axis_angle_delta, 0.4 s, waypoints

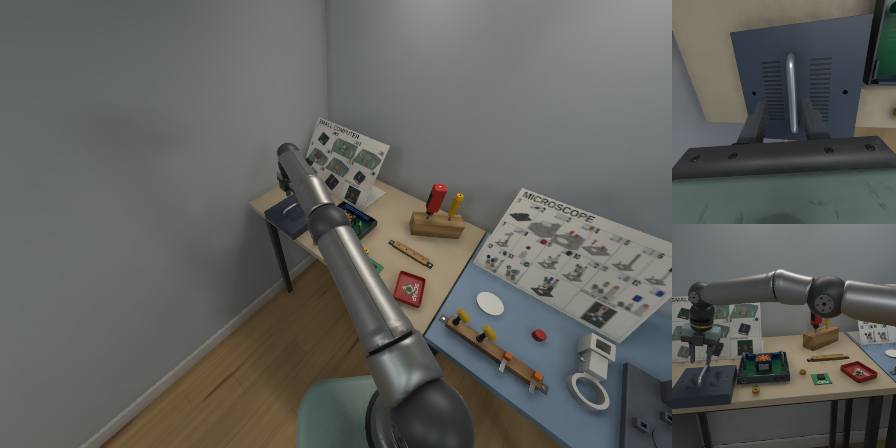R 787 259 114, 22 8 -97, -71 -67 -21, 40. Head -5 46. Camera 13 143 740, 69 -6 -72, -8 -100 0

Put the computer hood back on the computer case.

position: -0.1 -0.1 -5.0; rotation: 0.76 -0.65 0.03 0.2
